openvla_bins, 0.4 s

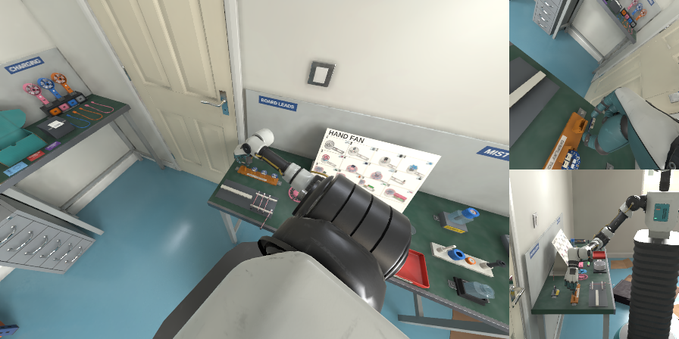R -57 -35 875, 5 56 82, -92 -30 26, 17, tips 15 25 124, 15 69 126, 7 44 69, -10 41 62, -21 40 56. Base. Head -48 52. Camera 1540, 0 -61 -79

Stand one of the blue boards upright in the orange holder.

127 128 131 74 109 144 5 127 128 128 128 128 128 128 128 128 128 128 127 128 128 127 128 128 128 128 128
